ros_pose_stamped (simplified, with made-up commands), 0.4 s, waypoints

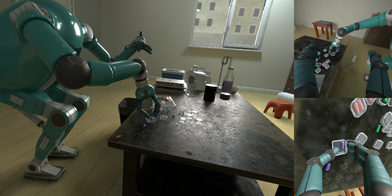R 601 -148 36, 32 9 -94, 91 24 33, 19, tips 0 -19 146, 12 18 147, -12 18 147. L 502 149 326, 4 -97 -24, -100 -5 4, 126, tips 0 75 145, 12 -74 147, -12 -74 147. Camera 577 -879 337, 0 96 -29, 100 2 7
right_pose: {position: {x: 0.6009, y: -0.1483, z: 0.0359}, orientation: {x: 0.601, y: 0.781, z: 0.134, w: 0.103}}
right_gripper: {position: 0.0194}
right_thumb: {thumb_x: 0.0000, thumb_y: -0.0190, thumb_z: 0.1456}
right_index: {index_x: 0.0115, index_y: 0.0175, index_z: 0.1466}
right_middle: {middle_x: -0.0115, middle_y: 0.0175, middle_z: 0.1467}
left_pose: {position: {x: 0.5018, y: 0.1488, z: 0.3255}, orientation: {x: 0.579, y: -0.533, z: 0.435, w: 0.437}}
left_gripper: {position: 0.1261}
left_thumb: {thumb_x: 0.0000, thumb_y: 0.0752, thumb_z: 0.1454}
left_index: {index_x: 0.0115, index_y: -0.0741, index_z: 0.1465}
left_middle: {middle_x: -0.0115, middle_y: -0.0741, middle_z: 0.1465}

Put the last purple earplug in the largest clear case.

right_pose: {position: {x: 0.5913, y: -0.1720, z: 0.0551}, orientation: {x: 0.663, y: 0.739, z: 0.092, w: 0.072}}
right_gripper: {position: 0.0222}
right_thumb: {thumb_x: 0.0000, thumb_y: -0.0204, thumb_z: 0.1456}
right_index: {index_x: 0.0115, index_y: 0.0191, index_z: 0.1466}
right_middle: {middle_x: -0.0115, middle_y: 0.0191, middle_z: 0.1468}
